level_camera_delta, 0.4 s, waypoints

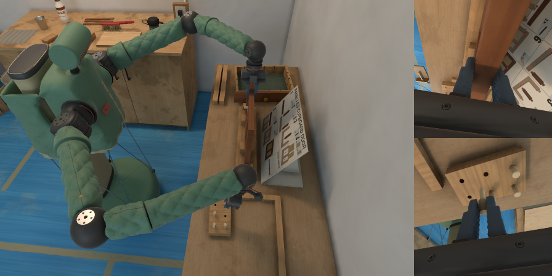R 50 975 513, -26 97 3, -11 1 -99, 12. L 185 825 995, -3 96 -26, 99 0 -11, 24. Base. Camera 1096, -2 75 66, 100 3 0

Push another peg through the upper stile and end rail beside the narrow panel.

R506447580494500449488 L500502499501500500476 B500500500
